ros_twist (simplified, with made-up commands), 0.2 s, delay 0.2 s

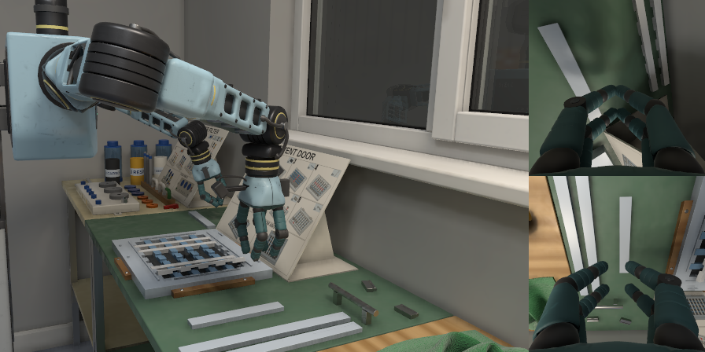R 347 -374 135, 0 0 -100, 1 100 0, 21, tips 19 -19 131, 19 19 131, -19 19 131, -19 -19 131. L 522 260 70, 36 0 -93, 88 -33 34, 0, tips 19 5 131, 19 -8 131, -19 -6 131, -19 7 131. Base. Camera -47 -1134 421, 46 87 -18, 89 -46 3

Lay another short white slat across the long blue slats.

right_twist: {linear: {x: 0.000, y: 0.000, z: 0.000}, angular: {x: 0.00, y: 0.00, z: 0.00}}
right_gripper: {position: 0.022}
right_thumb: {thumb_x: 0.000, thumb_y: 0.000, thumb_z: 0.000}
right_index: {index_x: 0.000, index_y: 0.000, index_z: 0.000}
right_middle: {middle_x: 0.000, middle_y: 0.000, middle_z: 0.000}
right_ring: {ring_x: 0.000, ring_y: 0.000, ring_z: 0.000}
left_twist: {linear: {x: 0.123, y: 0.056, z: 0.000}, angular: {x: -0.21, y: -0.14, z: 0.39}}
left_gripper: {position: 0.000}
left_thumb: {thumb_x: 0.000, thumb_y: 0.000, thumb_z: 0.000}
left_index: {index_x: 0.000, index_y: 0.000, index_z: 0.000}
left_middle: {middle_x: 0.000, middle_y: 0.000, middle_z: 0.000}
left_ring: {ring_x: 0.000, ring_y: 0.000, ring_z: 0.000}
cmd_vel: {linear: {x: 0.000, y: 0.000}, angular: {z: 0.00}}
